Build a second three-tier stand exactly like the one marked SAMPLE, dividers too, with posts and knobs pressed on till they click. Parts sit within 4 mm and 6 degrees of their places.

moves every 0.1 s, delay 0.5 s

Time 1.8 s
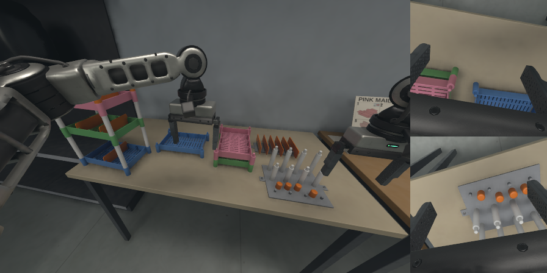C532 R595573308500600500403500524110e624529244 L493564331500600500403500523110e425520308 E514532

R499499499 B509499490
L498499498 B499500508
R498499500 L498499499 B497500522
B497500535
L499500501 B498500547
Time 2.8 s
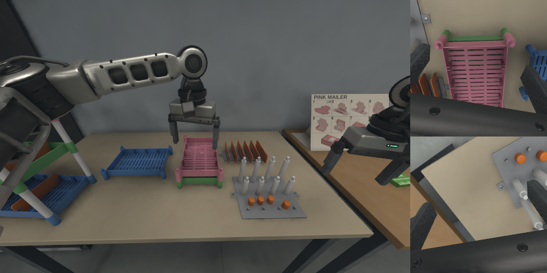C532 R594573308500600500403500523110e624529243 L493564331500600500403500523110e425520308 E514532

B496499571
B496500565
B497500557
B498500546
B498500534
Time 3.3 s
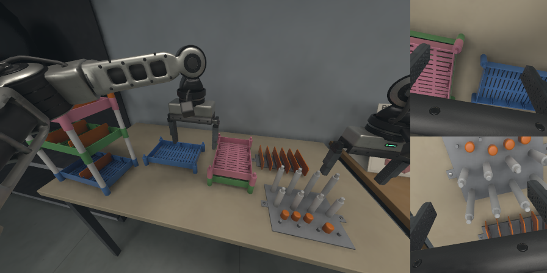C533 R594574309500600500403500523110e624529244 L492564331500600500403500523110e425520308 E514532

R501500500 L501500500 B499500521
R501500499 L501500500
R502500499 L502500500
hold
hold
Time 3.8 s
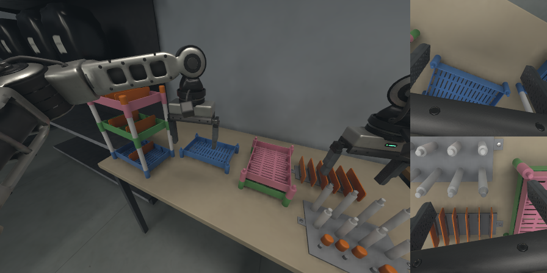C532 R594573309500600500403500524110e624529244 L492564331500600500403500523110e425520308 E514532

hold
hold
hold
E490501
E466504
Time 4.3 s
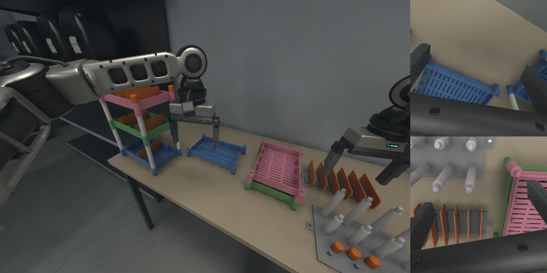C532 R595573308500600500403500524110e624529243 L493564331500600500403500523110e425520308 E514532

E433508
E402512
E382514
E378514
E392512
E422509
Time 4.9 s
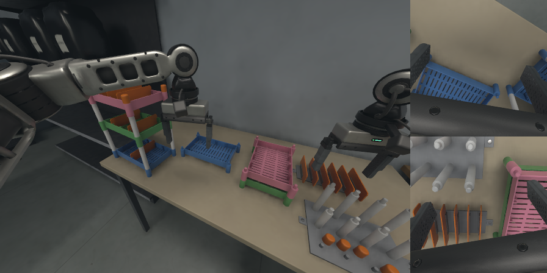C533 R588573315500600500401500516110e622528253 L484564330500600500401500516110e419520302 E510533

hold
hold
hold
hold
hold
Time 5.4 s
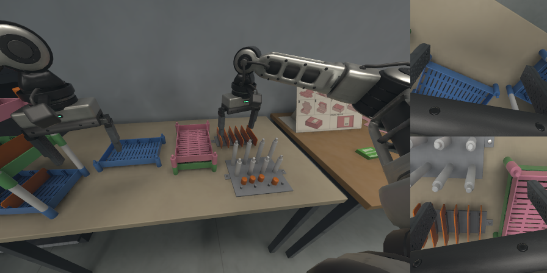C537 R522571348500600500409500458110e585527315 L428562302500600500409500458110e390518242 E476537

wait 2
R496499500499504500460 L495509496
R491498500498509499460 L489520492
R486500499498513498460 L482531487
R483502499497516498460 L478538484
R482503499496518499460 L479538485
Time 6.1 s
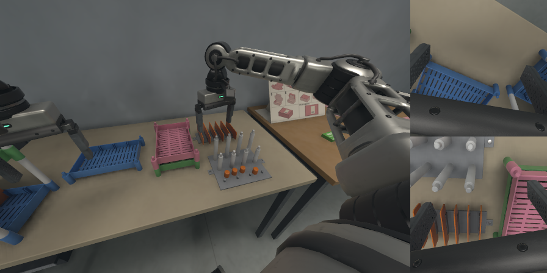C538 R509571350500600500414500449110e576526324 L421562294500600500414500449110e388518231 E470537

R482504499496518499489 L482533488
R482505500497518500500 L487525491
R481505500497518500500 L492517494
R481504499496518500500 L496508497
R481504499496518500500
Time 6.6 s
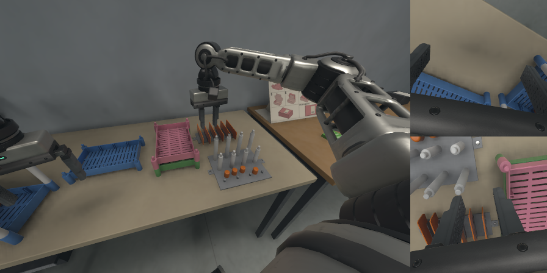C538 R503571349502600495405500469025e569526326 L413576288500600500414500449110e384525224 E470537

R481505499496518501500
R481505499496518501500
R480505500497518501500
R480504500497518501500
R481504499496518502500e489500501
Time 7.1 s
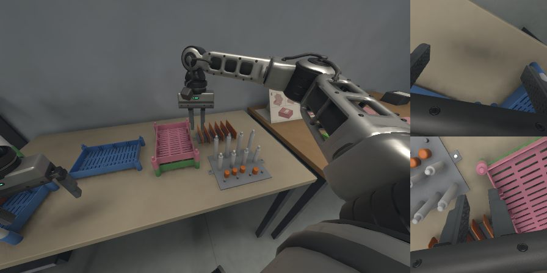C538 R492574349500599488400500503024e560526328 L407586284500600500414500449110e381531217 E470537

R481505500496518502500
R481504500497518502500
R480505500497518502500
R480504500497518503500
R480504500497518503500
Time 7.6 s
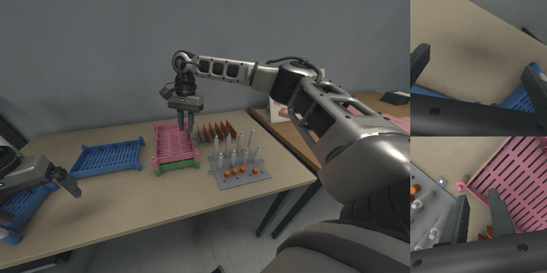C538 R482576348493598482407500537024e552528329 L407586284500600500414500449110e381531217 E470537

R481504501498518503500
R481504501498518503500
R480504501498518503500
R480504501498518504500
R481504501498518504500
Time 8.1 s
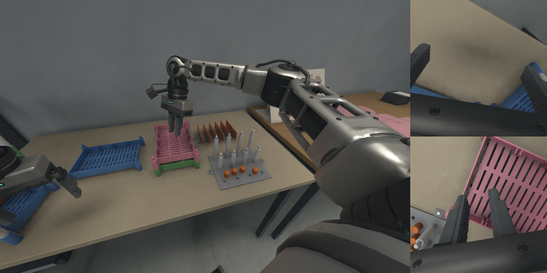C538 R471579348482596480425500566024e546529329 L407586284500600500414500449110e381531217 E470537

R482504501498516503500
R489502501499510502500
hold
hold
R500500500
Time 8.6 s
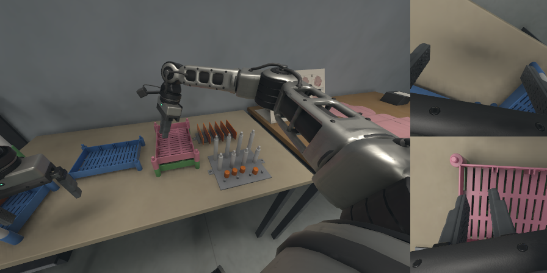C538 R460581349470594484452500588024e543531329 L407586284500600500414500449110e381531217 E470537

R498500500500501500500
R492502501500508502500
R485504502500514503500
R483505502499517504500
R482504502499518504500e496497499
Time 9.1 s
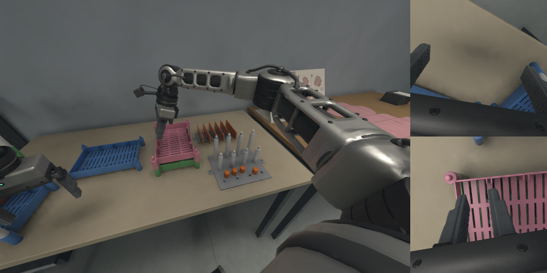C538 R456582349466593486463500593024e542532329 L407586284500600500414500449110e381531217 E470537

R483505502500518504500
R483504502500518504500
R484505503500519504500
R485505503500518504500
R486505503501518504500
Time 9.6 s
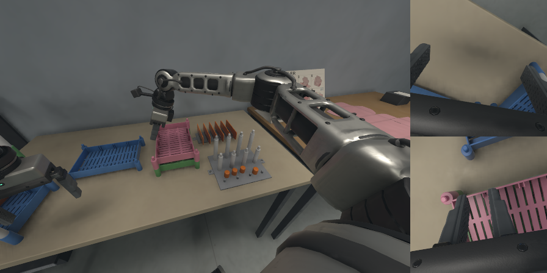C538 R450583350460591493484500599024e540532329 L407586284500600500414500449110e381531217 E470537

R487506504501518504500
R487506503501518504500
R487506503502518504500
R488506504502519503500
R489507504502519503500
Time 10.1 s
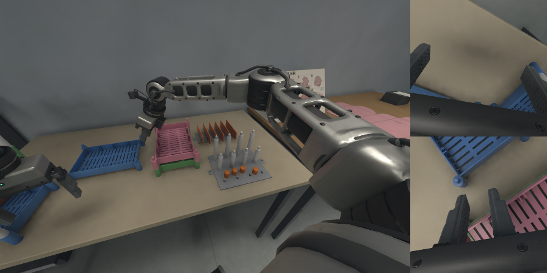C538 R441586351453588508518500598024e537531329 L407586284500600500414500449110e381531217 E470537

R490507504502518503500
R490507504502518503500
R491508504503518503500
R492509504503518503500
R492508504503519503500
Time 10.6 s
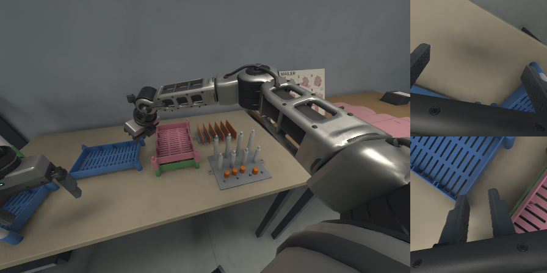C538 R434590353454584527551500586024e530530327 L407586284500600500414500449110e381531217 E470537

R492508504503519503500
R492509503503518502500
R493510503504518502500
R493509503504517502500e474506485
R494509502503514501500e477507485 Le500496499
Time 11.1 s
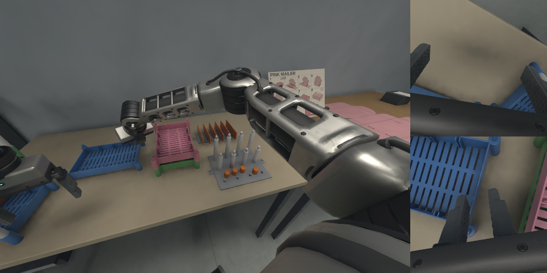C538 R429594355462580546577500564024e521531324 L407586284500600500414500449110e381531217 E470537

R496508501502510500500
R498508501501507500500
R499505501
hold
hold
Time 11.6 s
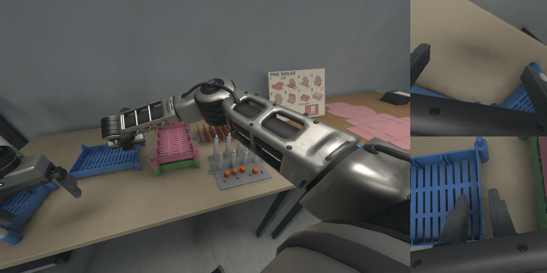C538 R425598357476575561594500535024e507534318 L407586284500600500414500449110e381530217 E470537

R500508500
R500517501
R500524500
R500525500
R500521500
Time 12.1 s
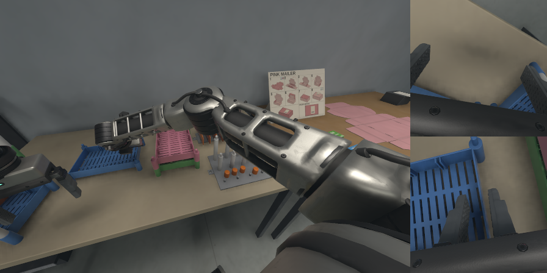C538 R424601357482575564596500527024e502538314 L407586284500600500414500449110e381529217 E470537

R500514500
R500507499
R500502500
hold
R500500500500500500476
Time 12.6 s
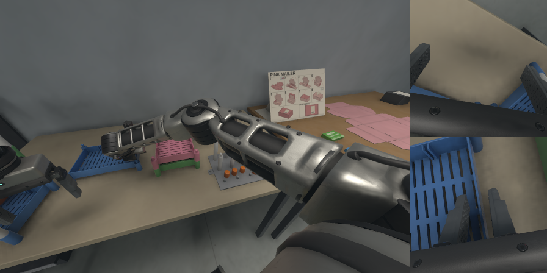C538 R424612357482575564596500527024e500544312 L407586284500600500414500449110e381529217 E470537

hold
hold
hold
R500499500
R500493500
R500485500
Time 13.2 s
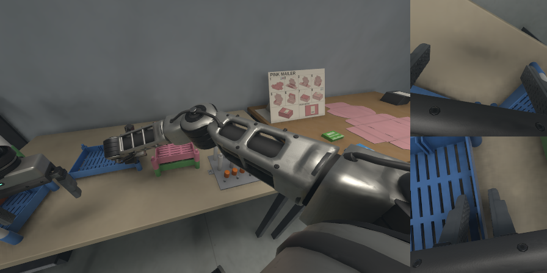C538 R424614357482575564596500528016e500546311 L407586284500600500414500449110e381530217 E470537

R500479500 L500500500
R500475500
R503466502500499502500
R509458504500498502500
R519457508500494501500
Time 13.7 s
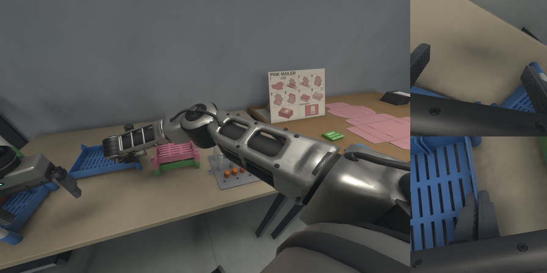C538 R424613357483575564596499527003e500545311 L407586284500600500414500449110e381529217 E470537

R528462512500491501500
R537472516500489501500e552476522
R543482518500487501500e557482519
R546489518500486501500e561489515
R547492517500486501500e560494510
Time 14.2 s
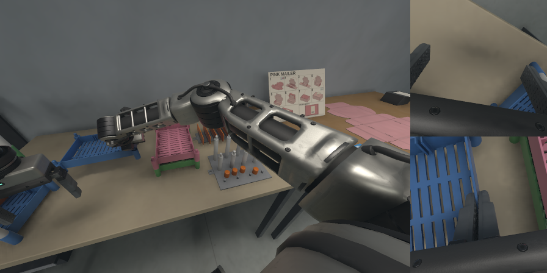C538 R427595358480575563595500531003e505535316 L407586285500600500414500449110e381530217 E470537

R548493515500487500500e560495504
R549494514500487500500e559497499
R549493512500488501500
R550493511499489501500
R550492510499489501500
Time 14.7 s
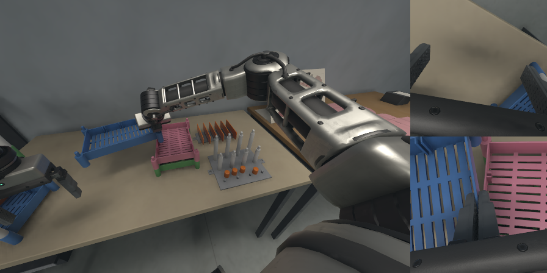C538 R448584367465574557585500553003e534524327 L407586284500600500414500449110e381530217 E470537

R550492509500489501500
R550491509500489501500
R550490509500489501500
R549489510499489501500
R549489510499489500500
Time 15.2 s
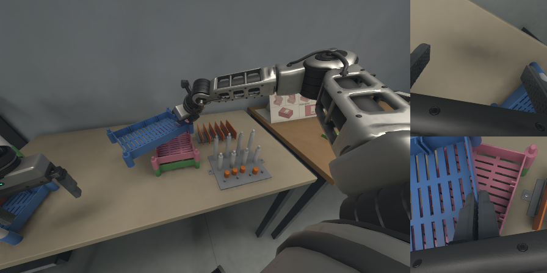C538 R475580374452575546569500572003e565523326 L407586285500600500414500449110e381530217 E470537

R549488511500489500500
R549487511500489501500
R549486511499489501500e512502490
R548486511499489500500e506499495
R543486510499490500500
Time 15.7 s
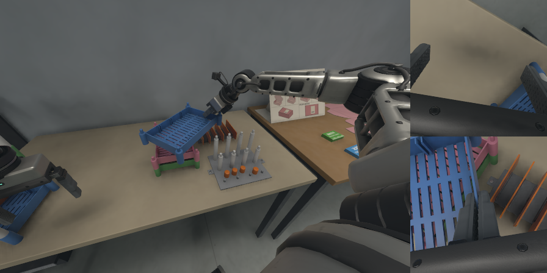C538 R502575379443574534551500586003e589528317 L407586285500600500414500449110e381530217 E470537

R537489508499493501500
R528492507499496501500
R519495505499498500500
R509497502
hold
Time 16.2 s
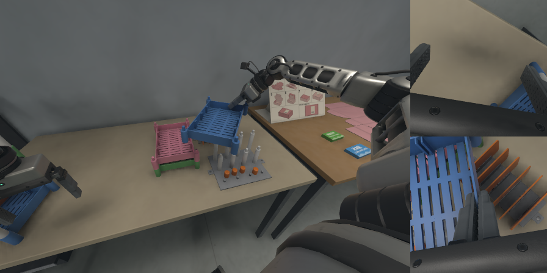C538 R529568385437574521531499595003e598531310 L407586285500600500414500449110e381530217 E470537

hold
hold
L506497505499497499460
L513495510497493498460
R500500500 L520497516495489497460
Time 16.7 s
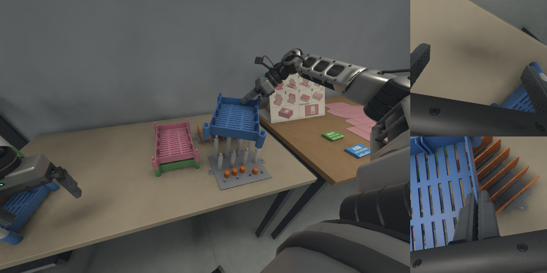C538 R540565388435574517525499597003e598531310 L407586284500600500414500449110e381530217 E470537

R500500500499499501500 L525500520495485496460
L528502522495484495475
L530503523494484495500
L530503523495484495500
L530503523496484494500
L529503523496484493500e518502525
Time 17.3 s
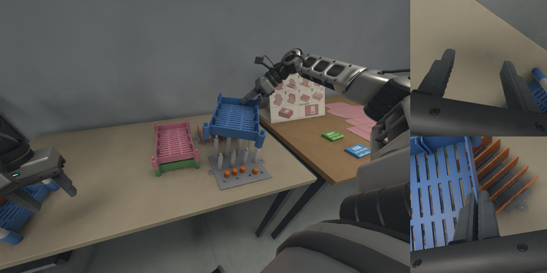C538 R540565388435574517525499597003e598531310 L412585289503600496420500441049e383529224 E470537

L529503524496484493500
L530501525497484494500
L530502524497484493500
L529502525498484493500
L529502525498484493500
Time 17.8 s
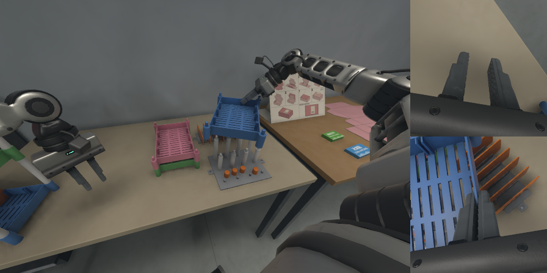C538 R540565388435574517524500597003e597531311 L428586301515598489441500419024e392531241 E470537

L530501525499484493500
L530501525499483492500
L529501525499483492500e516504512
L528500525500484493500
L528499526501484493500
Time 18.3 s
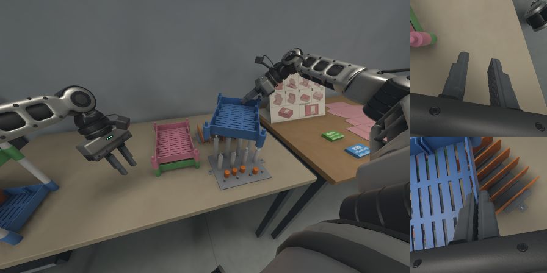C538 R540564388435574517524500597003e598531311 L444587315532594489469500405024e402534253 E470537

L527500526501484492500
L524501523501486493500
L521503520502488494500
L515505515502491496500
L509506509501494498500
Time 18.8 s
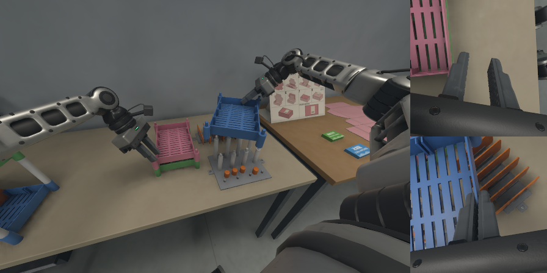C538 R540565388435574517524500597003e598531311 L460588329546589499499499400024e413538261 E470537

L504504504
hold
L500500500
hold
L500501500500500499500
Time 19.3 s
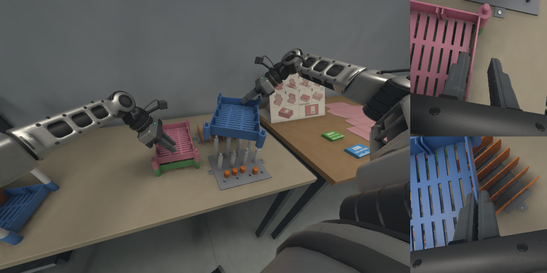C538 R540565388435574517524500597003e598531311 L473589341555583513523500403024e420542265 E470537

L500508500
L500517500
L501523499
L500524499
L500520500
L500515500e502504500
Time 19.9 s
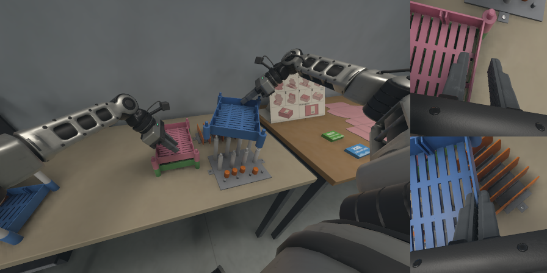C538 R540565388435574517524500597003e598531311 L474591342555582515526500403024e421543265 E470537

L500508500
hold
hold
L500500499500500501476
hold
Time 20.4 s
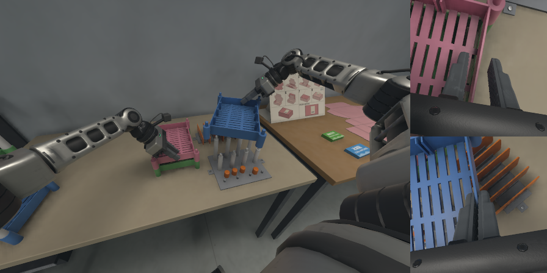C538 R540565388435574517524500597003e598531311 L474601342556582515526500403024e422549265 E470537

hold
hold
L500499500
L500492500
L499485500
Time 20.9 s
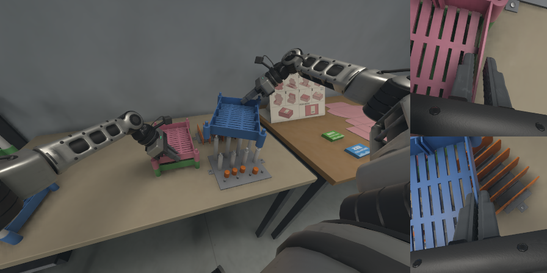C538 R540564388435574517524500597003e597531311 L474603342555582515526500403002e422549265 E470537

L499480500
L496480498
L484488488502499500500
L471497478
L462503471
L461504469e461501471
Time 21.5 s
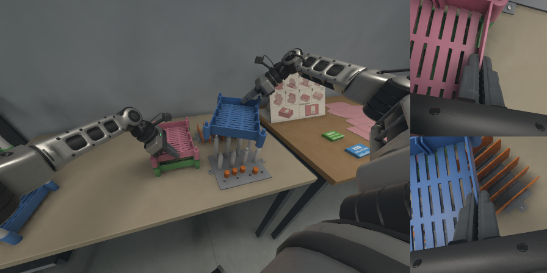C538 R540564388435574516524500597003e597531310 L474599341555582514526499403003e422547265 E470537

L460501468e463497468
L459498468e466497466
L458500469e470498466
L459504470
L460513472
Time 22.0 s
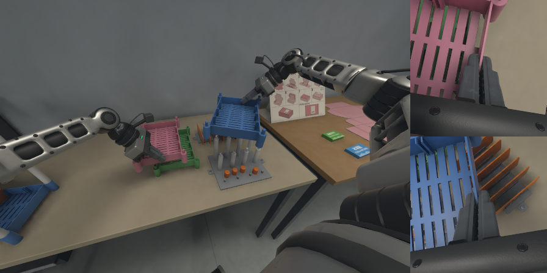C538 R540564388435574516524500597003e598531311 L461596331555582515527500404003e408545257 E470537

L462521476
L468525480
L474524485
L483520491
L491514496
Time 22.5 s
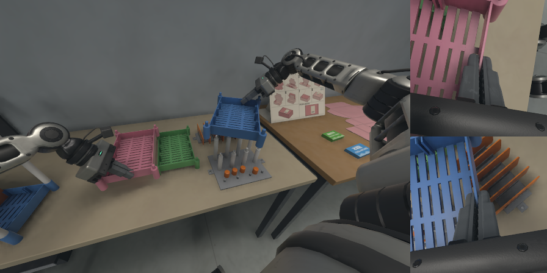C538 R540564388435574516524500597003e598531311 L439598314555582515527500404003e390545238 E470537

L497507498
L499502499
hold
hold
L500505500
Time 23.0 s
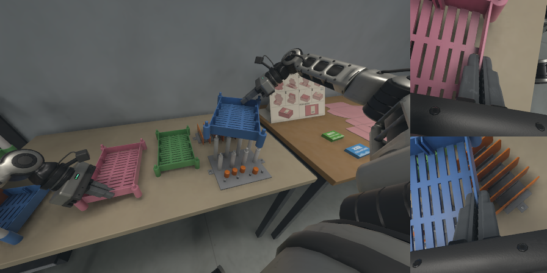C538 R540564388435574517524500597003e598531311 L425610306555582515526500404003e386551227 E470537

L500511500500500500513
L500508500
L500503500
hold
L500499500
L500490500
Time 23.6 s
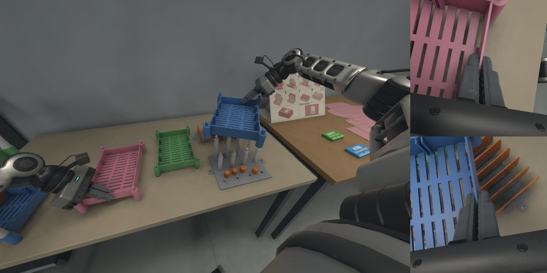C538 R540564388435574517524500597003e597531311 L425612305555582515527500404003e386552227 E470537

L501480501e497487499
L505473504
L512472509
L523479519
L533488527500500500508
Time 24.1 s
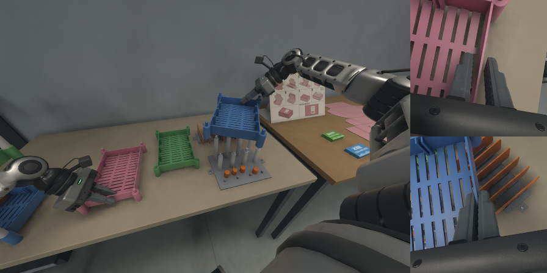C538 R540564388435574517524500597003e598531311 L425615305555582515527500404016e386553227 E470537

L538493530
L539495530e523498534
L539496530e526497534
L539496529e528498532
L538496529e530499529
